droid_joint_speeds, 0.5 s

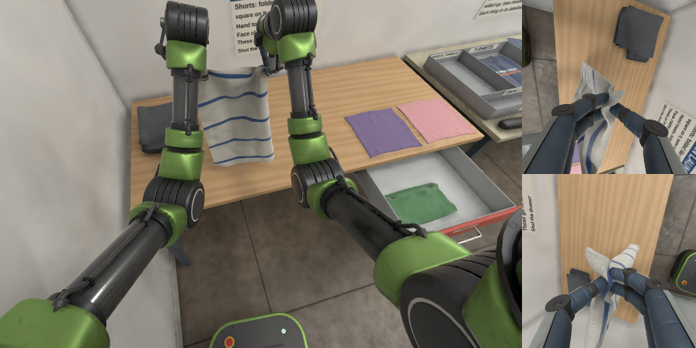R joints -6 48 94 6 -83 169, 767 -149 1295, 34 0 -94, -90 -30 -33, 0, tips 0 -9 143, 12 8 144, -12 8 144. L joints -19 51 88 -22 -82 -161, 767 49 1297, 34 0 -94, 93 15 34, 0, tips 0 7 145, 12 -8 146, -12 -9 146. Torso joints 717. Base. Head -10 55. Camera 108 -13 1712, 56 -10 -82, -17 -99 0

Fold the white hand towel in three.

[0.01, 0.00, -0.02, 0.01, 0.01, 0.00, 1.00, 0.000, 0.000, 0.000, 0.000, 0.000, 0.000, 0.000, 0.000, 0.000, 0.00, 0.01, -0.03, 0.00, 0.01, 0.01, 1.00, 0.000, 0.000, 0.000, 0.000, 0.000, 0.000, 0.000, 0.000, 0.000, 0.000, 0.014, -0.015, 0.004, 0.00, 0.00]
